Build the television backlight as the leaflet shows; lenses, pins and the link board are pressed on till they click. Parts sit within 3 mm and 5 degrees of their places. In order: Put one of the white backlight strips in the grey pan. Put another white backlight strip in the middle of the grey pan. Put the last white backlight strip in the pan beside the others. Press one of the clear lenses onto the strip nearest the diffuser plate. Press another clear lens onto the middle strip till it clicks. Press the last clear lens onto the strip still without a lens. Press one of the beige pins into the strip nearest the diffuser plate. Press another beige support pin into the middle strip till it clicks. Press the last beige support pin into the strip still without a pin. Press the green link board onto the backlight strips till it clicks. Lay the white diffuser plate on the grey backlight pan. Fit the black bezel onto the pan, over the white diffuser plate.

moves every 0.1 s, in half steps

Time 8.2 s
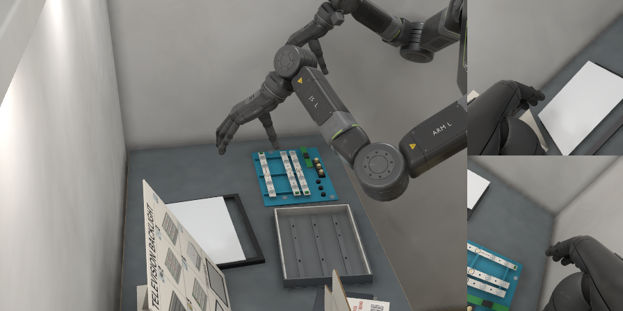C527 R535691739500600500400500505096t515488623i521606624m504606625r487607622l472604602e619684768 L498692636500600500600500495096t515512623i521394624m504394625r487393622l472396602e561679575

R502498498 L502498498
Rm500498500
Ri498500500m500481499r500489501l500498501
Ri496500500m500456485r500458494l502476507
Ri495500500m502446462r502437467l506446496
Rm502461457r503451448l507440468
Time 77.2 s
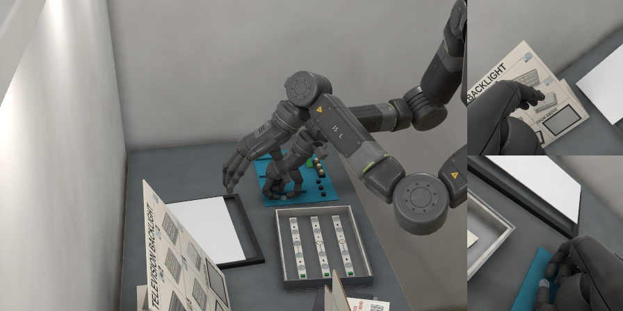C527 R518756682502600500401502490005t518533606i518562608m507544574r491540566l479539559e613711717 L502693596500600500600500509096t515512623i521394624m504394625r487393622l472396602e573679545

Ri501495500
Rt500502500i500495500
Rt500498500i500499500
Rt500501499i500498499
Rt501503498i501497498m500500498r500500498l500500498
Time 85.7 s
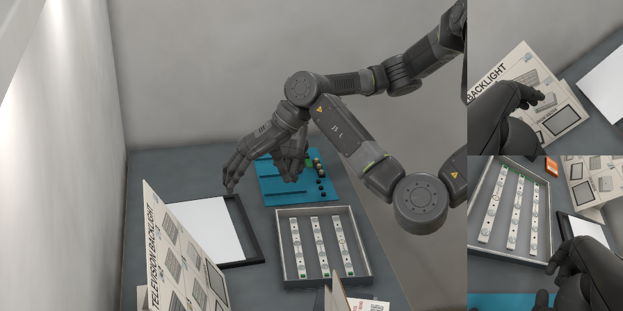C527 R526737679501600502462502407010t518529606i518565608m506543574r490540566l479539560e600694733 L502693596500600500600500509096t515512623i521394624m504394625r487393622l472396602e573679545

R472500638502534500500
R472498638502532500500
R472498638502532500500
R472498638500532500500
R472498636500534500500
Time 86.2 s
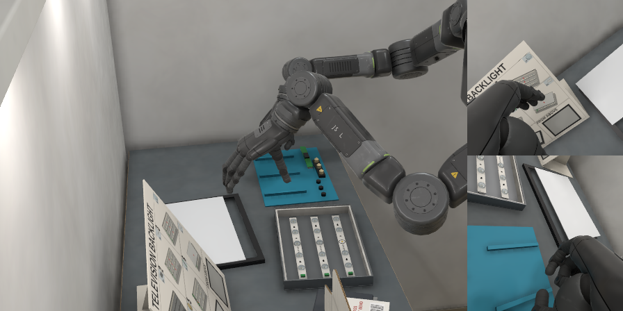C527 R519737713502600501438502421010t518529606i518565608m506543574r490540566l479539560e606687743 L502692596500600500600500509096t515512623i521394624m504394625r487393622l472396602e573679545

R474500638502534500500
R474502636502534500500
R475514628502530500500
R478530609500526500500
R484546577502518500500
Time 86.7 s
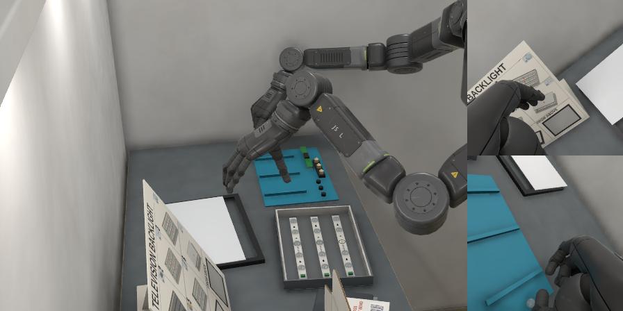C527 R513741744503600501420503440010t518529606i518565608m506543574r490540566l479539560e604683744 L502692596500600500600500509096t515512623i521394624m504394625r487393622l472396602e574679545

R493554540502510500500
R499546510
hold
R502504496
hold
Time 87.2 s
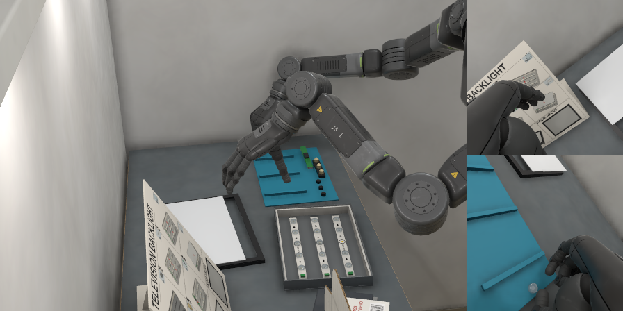C527 R512749747503600501419503442010t518529606i518565608m506543574r490540566l479539560e601686741 L502693596500600500600500509096t515512623i521394624m504394625r487393622l472396602e574679545

R502498498
hold
hold
R502506496
R502514496
R502520496500502502500
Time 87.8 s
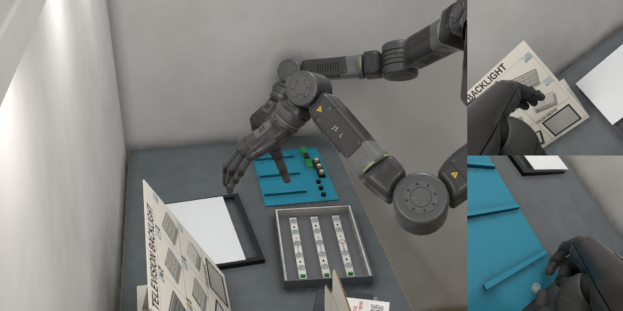C527 R512751747503600501419503442010t518529606i518565608m506543574r490540566l479539560e601686740 L502693596500600500600500509096t515512623i521394624m504394625r487393622l472396602e574679545

R500520498
R502520498
R502518498
R502514498
R502508498
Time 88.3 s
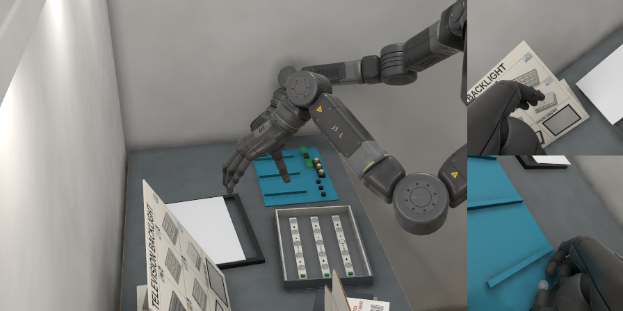C527 R512756746502600501418502442010t518529606i518565608m506543574r490540566l479539560e599688738 L502693596500600500600500509096t515512623i521394624m504394625r487393622l472396602e574679545

R502504498
R502500498
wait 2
Rt500505501i500496501
hold
Rt500504500i500496500
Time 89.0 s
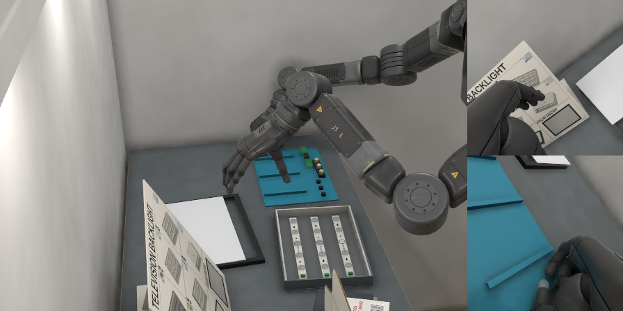C527 R511756746502600501418502442006t518532607i518563608m507543574r490540566l479539560e599688738 L502693596500600500600500509096t515512623i521394624m504394625r487393622l472396602e574679545

Ri501495500
Ri501495500
Rt500501500i501495500
Rt500502500i500495500
Rt500499500i500499500
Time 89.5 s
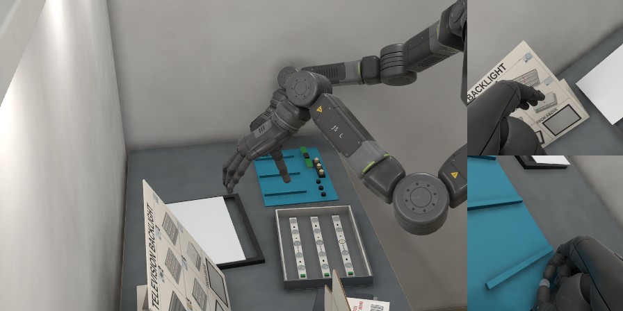C527 R511756746502600501418502442002t517534607i518559608m507543574r490540566l479539560e599688738 L502692596500600500600500509096t515512623i521394624m504394625r487393622l472396602e573679545

Rt500502498i500497498m500500499r500500499l500500499
Rt501504497i501496497m500500497r500500497l500500497
R504498500t501503498i501497498
R504494500t500505498i501495498m500500497r500500497l501500497
R504488498m500500497r500500497
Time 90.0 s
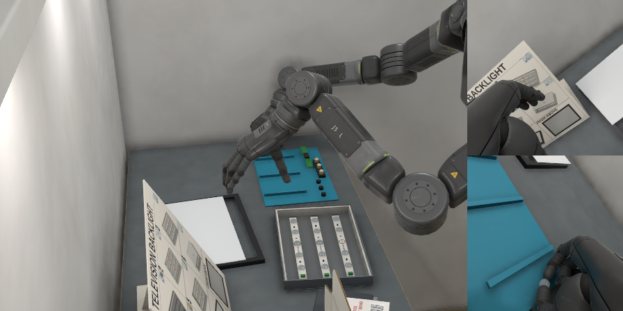C527 R512756747502600501418502442002t518534606i519559608m507543571r490540562l479539556e599688738 L502693596500600500600500509096t515512623i521394624m504394625r487393622l472396602e573679545

R502482498t500506498i501494498m500500497l501501498
R502476498m500500497r500501497l500500498
R502476498
R502460496t501507497i501493497m500500497r500501497l500500498
R505438492500498500500
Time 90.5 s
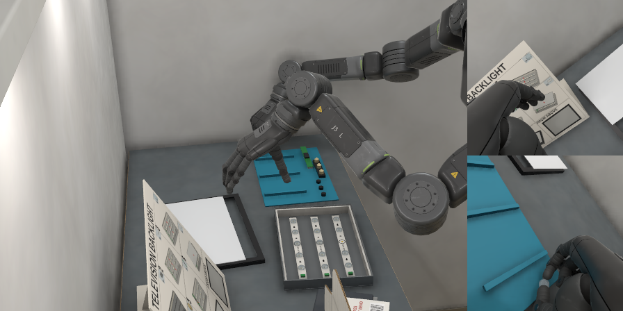C527 R512749746502600501418502442002t518534607i519558608m507543566r490541558l479540553e601687740 L502693596500600500600500509096t515512623i521394624m504394625r487393622l472396602e574679545

R513422465500492500500i501493496m500500497r500501498l500501498
R526424424500482500500
R539446385500474500500
R544470365500468500500m500501499r500501499l500501499
R545488357500466500500
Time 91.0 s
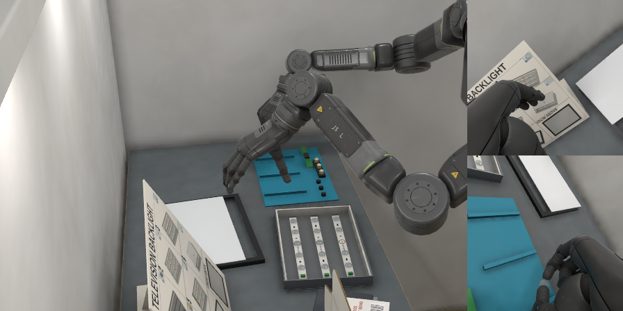C527 R519737724501600503430503428002t518534607i519558608m507544563r490542556l478541551e609684746 L502692596500600500600500509096t515512623i521394624m504394625r487393622l472396602e574679545

R545496353500466500500
R545498355498466500500
R547498357498466498500
R545498357498466498500
R545496357500468500500
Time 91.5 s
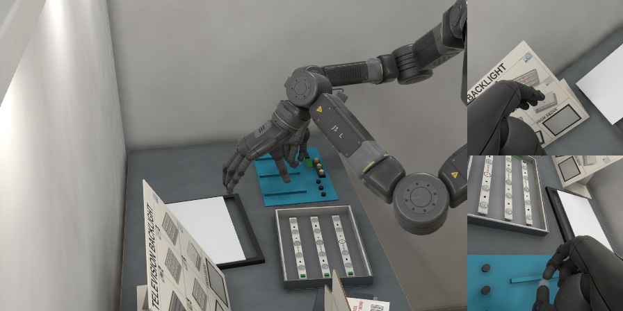C527 R529737690501600503453503412002t518534607i519558608m507544563r490542556l478542551e609689741 L502693596500600500600500509096t515512623i521394624m504394625r487393622l472396602e573679545

R545496355500468500500
R547498357500466500500
R545498357498466500500
R545498357498466500500
R545498355500468500500
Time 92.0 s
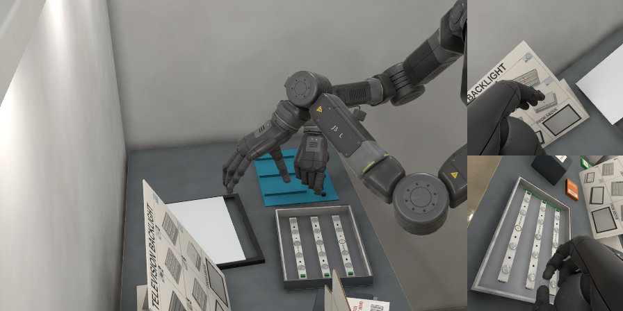C527 R539737659501600503477503403002t518534607i519558608m507544563r490542556l478542551e600698729 L502693596500600500600500509096t515512623i521394624m504394625r487393622l472396602e573679545

R544502359500468500500
R544512365500468500500
R539528383498472500500
R528544414498480500500
R515554455
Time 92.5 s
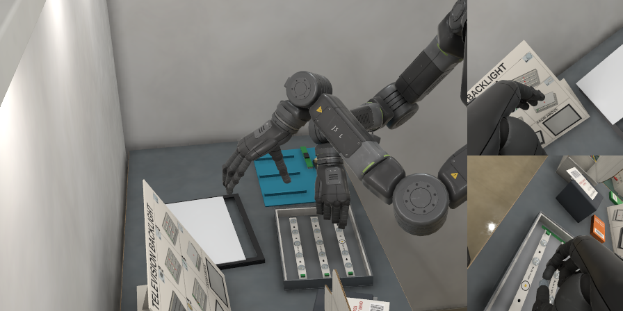C527 R548743628500600503501503400002t518534607i519558608m507544563r490542556l478542551e592705710 L502693596500600500600500509096t515512623i521394624m504394625r487393622l472396602e573679545

R507546484500496502500
R502526498
hold
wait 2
R504500500
R504504502
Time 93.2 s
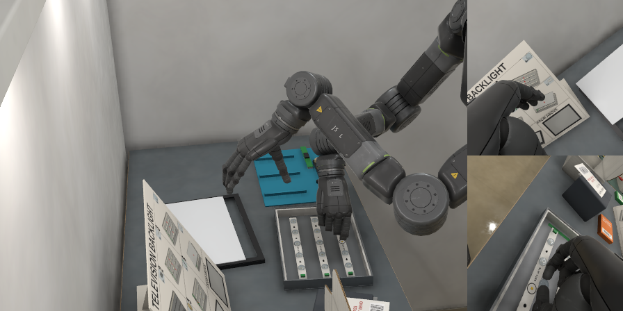C527 R548748627499600503502503400002t518534607i519558608m507544563r490542556l478542551e593707708 L502693596500600500600500509096t515512623i521394624m504394625r487393622l472396602e573679545

R504508502500500498500
R504508502
R506508502
R506508502
R504508502e510506499
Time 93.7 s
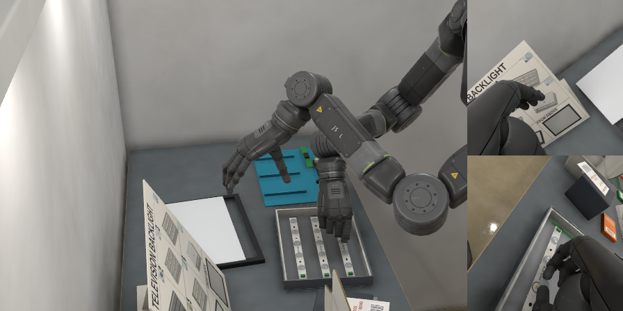C527 R549751627500600503502503400002t518534607i519558608m507544563r490542556l478542551e594707709 L502693596500600500600500509096t515512623i521394624m504394625r487393622l472396602e573679545

R504508502498500500500
R504508500
R502506500
R500506500
R502508500
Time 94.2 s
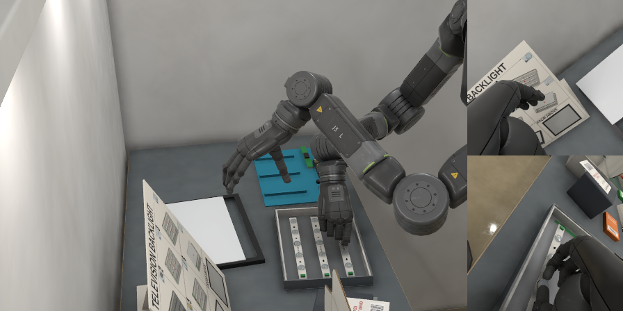C527 R549753628500600502502502400002t518534607i519558608m507544563r490542556l478542551e596708708 L502693596500600500600500509096t515512623i521394624m504394625r487393622l472396602e573679545

R502508500
R504508500
R504508500
R504510502
R504514502
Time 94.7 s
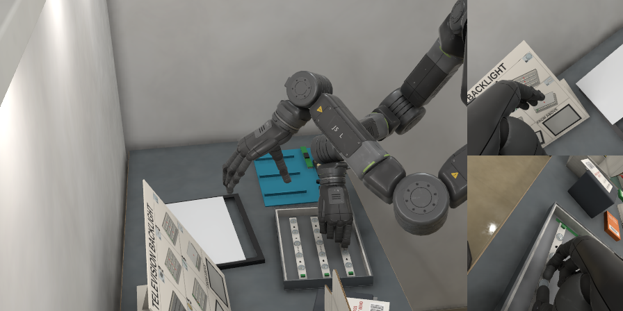C527 R549754628500600502502502400003t518533606i519558608m507544563r490542556l478542551e596709708 L502692596500600500600500509096t515512623i521394624m504394625r487393622l472396602e573679545

R506516504
R506518504
R506520504t500507497m500501499
hold
hold
R506508504t500503499i500496499
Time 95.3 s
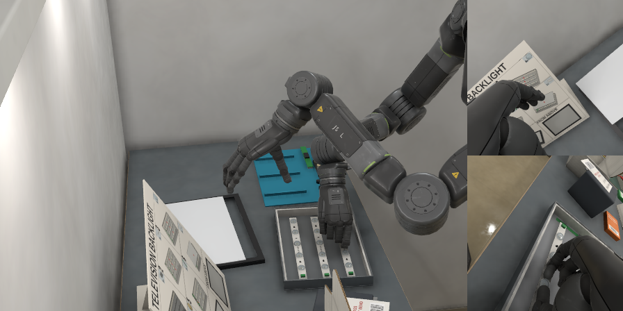C527 R549755628500600501502501400003t518534606i519559607m507545562r490542556l478542551e597709708 L502692596500600500600500509096t515512623i521394624m504394625r487393622l472396602e573679545

R506498504t500500501i500499500m500499501
R506496502t500499500i500501500
Rt500498500i500502500
Rt500497500i500503500
Rt500495500i499505500m500500502r500499502l500499501
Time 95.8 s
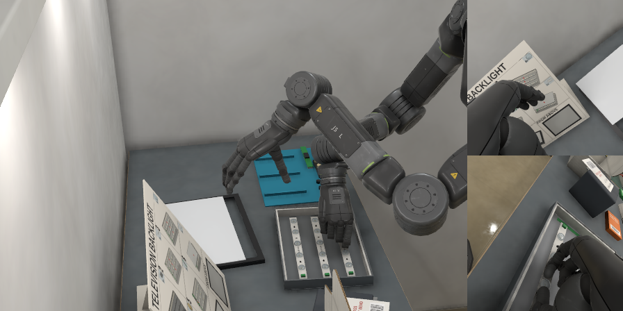C527 R550755628500600502502502400006t518532606i518561607m507544563r490542556l478542551e597709709 L502693596500600500600500509096t515512623i521394624m504394625r487393622l472396602e573679545

R502492500t500497500m500499506r500499504l500499504
R500488500i499503500m500500506r500497504l500499503
R500484500m500500506r500499506l501499505
R502484500m500500505l501500503
R502480500r500500503l500501503
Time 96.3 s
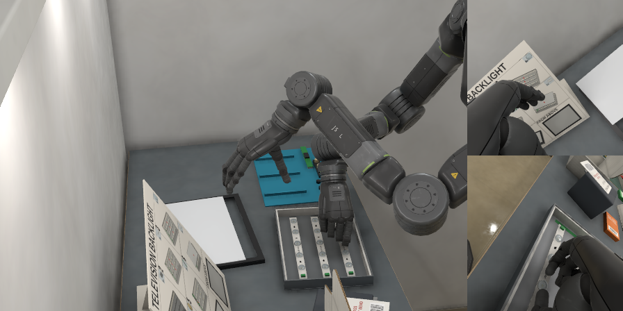C527 R550753628500600502502502400011t518529606i518565607m507544571r490540562l478540556e596708709 L502693596500600500600500509096t515512623i521394624m504394625r487393622l472396602e573679545

R502474500m500500502r500500502l500500502
R500456500r500500502
R500438500m500500501r500500502l501499502
R500432500l501499501
R502444500
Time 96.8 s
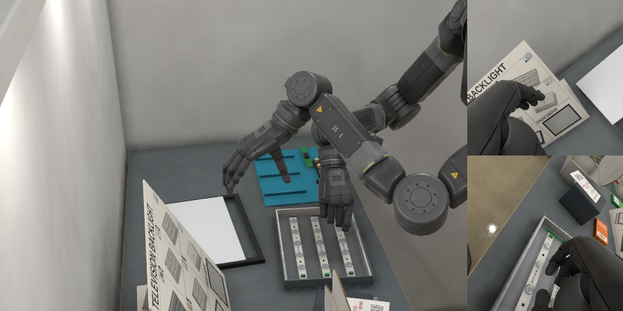C527 R550741628500600502502502400011t518529606i518565607m507543574r490540566l479539559e593706711 L502693596500600500600500509096t515512623i521394624m504394625r487393622l472396602e573679545

R502466500
R502484500
hold
R502498498
hold
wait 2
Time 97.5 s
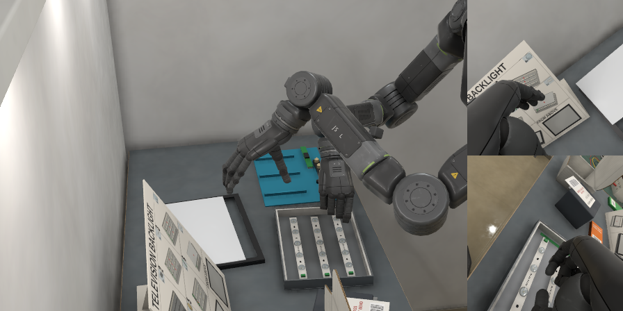C527 R550737628500600502502502400011t518529606i518565607m507543574r490540566l479539559e592705711 L502693596500600500600500509096t515512623i521394624m504394625r487393622l472396602e573679545

R502500500
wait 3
Rt500499502i500502503
Rt500493509i498509511
Rt501479517i497524517
Rt499468515i498531512
Rt498469507i500525505
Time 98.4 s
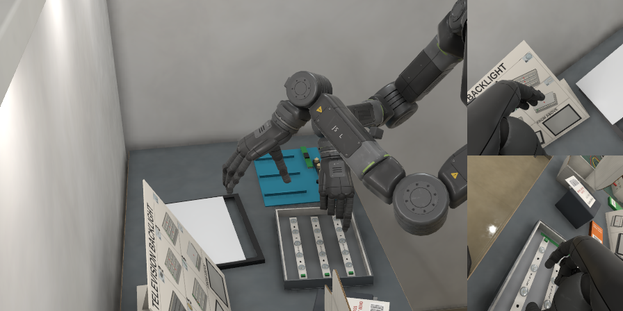C527 R550737628500600502502502400044t518508623i514590625m507544574r490540566l479539559e592705711 L502693596500600500600500509096t515512623i521394624m504394625r487393622l472396602e573679545

Rt497481500i501515499
Rt498491499
hold
hold
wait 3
R500498526500514500500t500505502i500494502
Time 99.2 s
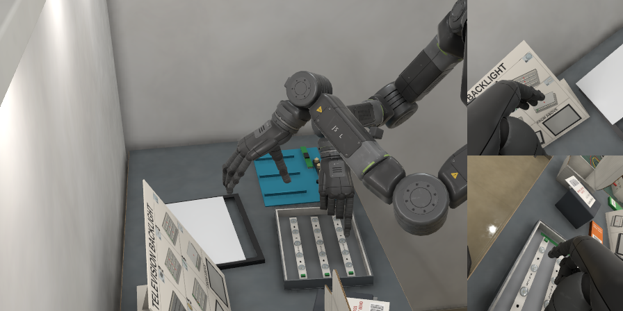C527 R550737628500600502502502400072t515488623i515606624m507544574r490540566l479539559e592705711 L502693596500600500600500509096t515512623i521394624m504394625r487393622l472396602e573679545

R498498554500530500500t500511502i500488502
R498498586498544500500t500515501i500485501
R499496600498552502500i500489500e575492574
R498496610498556502500i500491500
R496498610498558502500i500489500
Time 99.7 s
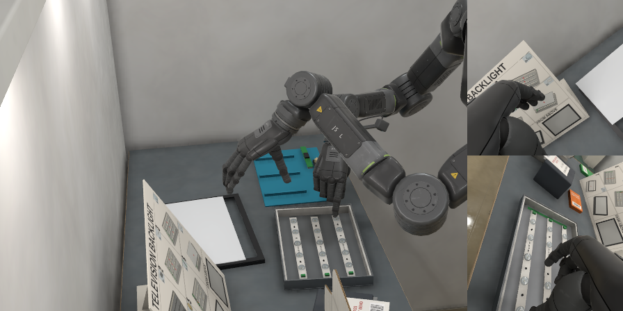C527 R549737648500600501468501405046t515505626i515587626m507544574r490540566l479539559e606703726 L502693596500600500600500509096t515512623i521394624m504394625r487393622l472396602e573679545

R496498612498560502500t500502498i500489500
R496498612500560502500t500508500i500490500
R496496612500560502500t500511500i500488500e581468548
R496496610500558502500t500511500i500487500e578472536
R496498610500558502500t500510500i500493500e576476526
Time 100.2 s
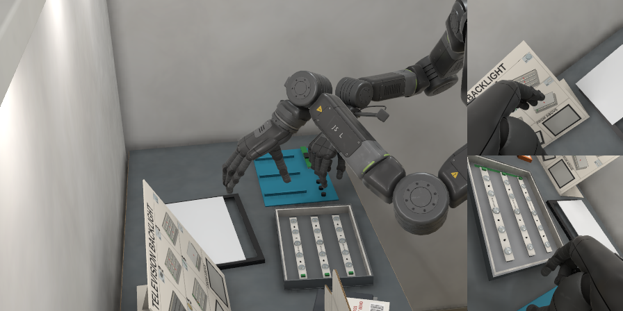C527 R547737673499600499429499429029t515513625i515571626m507544574r490540566l479539559e626696740 L502692596500600500600500509096t515512623i521394624m504394625r487393622l472396602e573679545

R496498612500558502500t500510500i500495500e571482517
R496500610500560502500t500511500
R496502608500558502500t500501499i500496499
R497508596502554502500t500505499i501493498m500500499r500500499l500500499
R496518584502546502500t500504500i500500499m499500500r499500500l500500501
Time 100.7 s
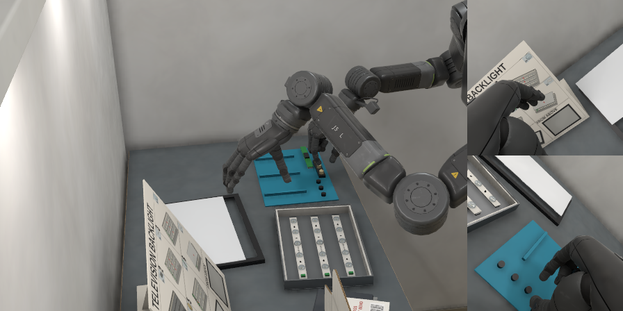C527 R546737702497600499403496474012t515525624i516561625m507544574r490540566l479539559e642693741 L502692596500600500600500509096t515512623i521394624m504394625r487393622l472396602e573679545

R498532558502532500500t500504500
R499538534500518500500t500499500i499502501m500500501r500500501l500500501
R501528512t500503499i500496499m500500499r500501499l500500499
Rt500508498i501490498m500500497r500500497l501500497
R500500498502500500500t500501501i500502501m500500501r500501500l501500500
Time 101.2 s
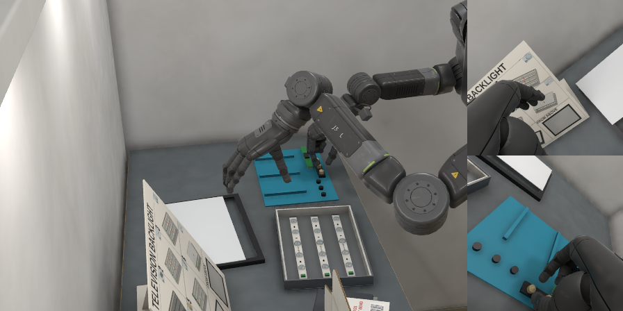C527 R546744710496600499401496490007t515530624i516559624m506544574r490540565l479539559e646696737 L502692596500600500600500509096t515512623i521394624m504394625r487393622l472396602e573679545

Rt500501500i500502500m500500501r500500501l500500501
Rt500497501i499507501m500500502
R500502498
R498508498
R498514498
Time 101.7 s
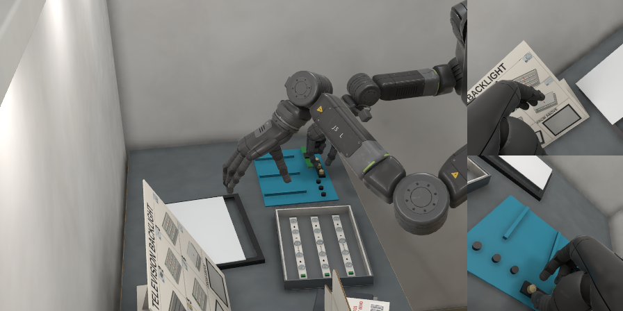C527 R545744710496600500401496490007t515531624i516562625m506544575r490540566l478539560e646697737 L502692596500600500600500509096t515512623i521394624m504394625r487393622l472396602e573679545

R498518496500500502500
R498518498
R498516498
R500510498
R500510498
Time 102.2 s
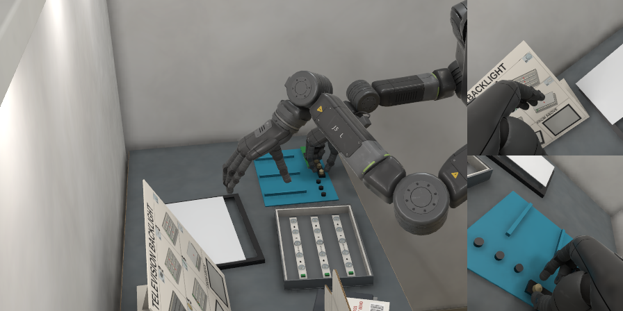C527 R545749710495600500401495490008t515530624i515563625m506544575r490540566l478539560e646698735 L502692596500600500600500509096t515512623i521394624m504394625r487393622l472396602e573679545

hold
hold
R502498498
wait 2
Rt500503500i500499500
Rt500505500i500496500
Rt500505500
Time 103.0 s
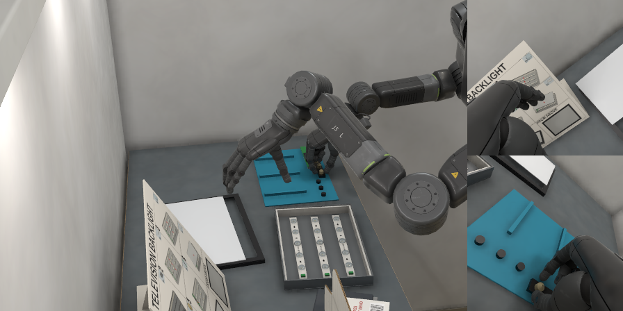C527 R545750710495600500401495490005t515532624i516562625m506544575r490540566l478539560e646699735 L502692596500600500600500509096t515512623i521394624m504394625r487393622l472396602e573679545

Rt500499500i500496500
Rt500499500i501496500
Ri501496500
Ri501496500
Rt500505499i500498499m500500499
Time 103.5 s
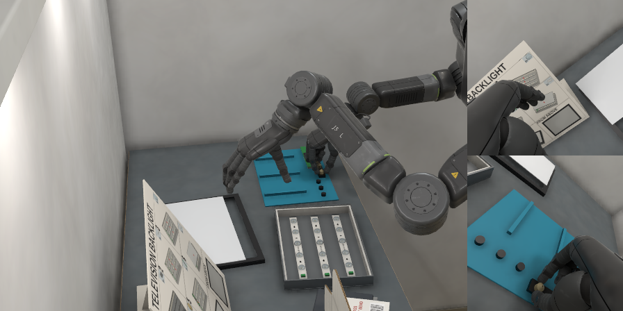C527 R545750710495600500401495490003t515532625i516557626m506544575r490540566l478539560e646699735 L502692596500600500600500509096t515512623i521394624m504394625r487393622l472396602e573679545

Rt501511497i501492497m500500497r500500498l501500498
Rt502517495i502487495r500500497
Ri502486495m500500497r500500497l501500497
R500494498t501516495i502485494m500500497r500500497
R500490498m500500497r500500497l501500497
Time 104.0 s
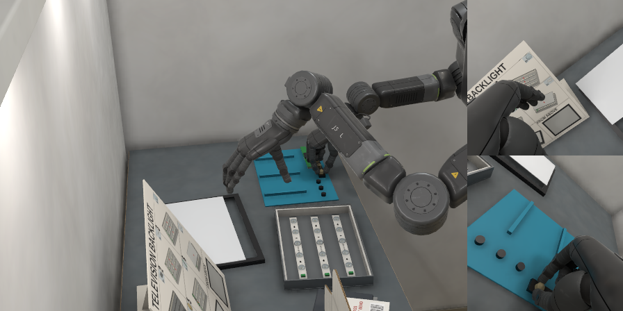C527 R545750710496600500401496490001t515534624i516556625m506544571r490540563l479539557e646699735 L502692596500600500600500509096t515512623i521394624m504394625r487393622l472396602e573679545

R500484498m500500497r500500497
R500480498m500500497r500500497l500500498
R500478498m500500497r500501497l500500498
R500474496
R497460486500502500500m500500497r500501498l500501498
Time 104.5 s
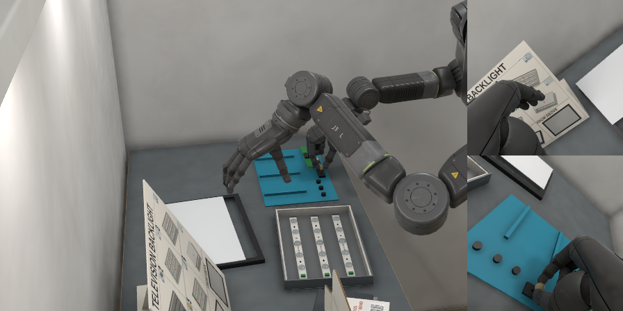C527 R545746710495600500401495490001t515534624i516556625m506544566r490541558l479539553e646698736 L502692596500600500600500509096t515512623i521394624m504394625r487393622l472396602e573679545

R492448467
R481452430500502500500
R472468396500502500500t502515495m500501498r499501499l500501499
R463482371500504500500
R462490367
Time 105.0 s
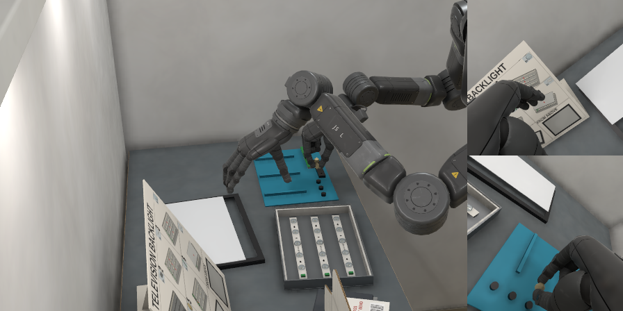C527 R540737692495600500400495492001t515534624i516556625m506545563r490542556l478541551e635706729 L502692596500600500600500509096t515512623i521394624m504394625r487393622l472396602e573679545

R462494365500504500500r500502499l500501500
R462498365
R464498367500504500500
R464498365
R464500367500504500500
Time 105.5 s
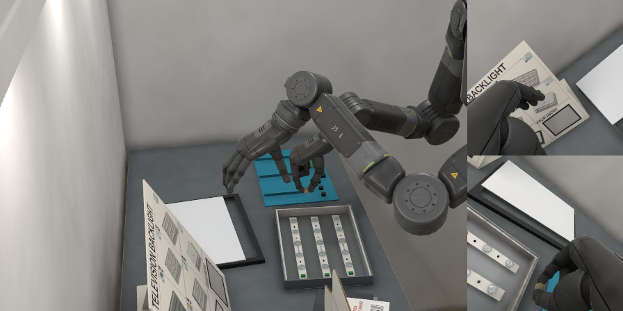C527 R530737660496600500400496495001t515534624i516556625m506545563r490543556l478542551e617717704 L502693596500600500600500509096t515512623i521394624m504394625r487393622l472396602e573679545

R466504369e430504413
R470514384500504500500e430490445
R473526402e430480475
R484540439498502500500e452484496
R494544471e481492507
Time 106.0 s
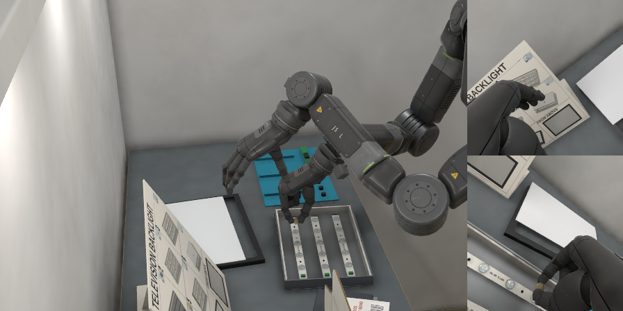C527 R523742634496600501400496498001t515534624i516556625m506545563r490543556l478542551e601715691 L502693596500600500600500509096t515512623i521394624m504394625r487393622l472396602e573679545

R500532494
hold
hold
hold
hold
hold
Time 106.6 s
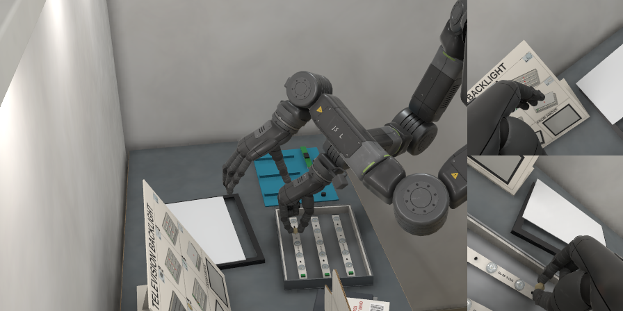C527 R522746633496600500400496498001t515534624i516556625m506545563r490543556l478542551e601715692 L502693596500600500600500509096t515512623i521394624m504394625r487393622l472396602e573679545

R502498502
hold
hold
hold
R506502500500500502500t504523491i504478490m500500501r500500501
R508506501502500504500t505529487i506473486
